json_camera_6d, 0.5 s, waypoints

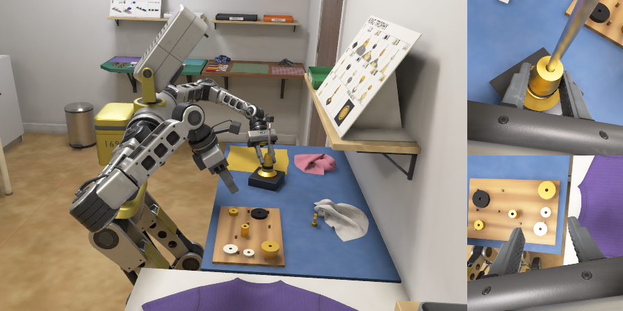R -8 68 1072, 46 76 46, 22 40 -89, 55. L 128 19 1586, 22 89 -40, -95 10 -29, 36. Base. Camera 751, 2 -91 -41
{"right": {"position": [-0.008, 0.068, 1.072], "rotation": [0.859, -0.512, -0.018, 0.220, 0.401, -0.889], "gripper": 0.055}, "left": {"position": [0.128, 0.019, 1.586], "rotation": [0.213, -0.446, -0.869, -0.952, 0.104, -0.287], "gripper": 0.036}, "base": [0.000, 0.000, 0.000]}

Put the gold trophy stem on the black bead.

{"right": {"position": [-0.009, 0.068, 1.072], "rotation": [0.858, -0.513, -0.015, 0.223, 0.400, -0.889], "gripper": 0.055}, "left": {"position": [0.128, 0.018, 1.586], "rotation": [0.216, -0.449, -0.867, -0.950, 0.110, -0.293], "gripper": 0.047}, "base": [0.000, 0.000, 0.000]}
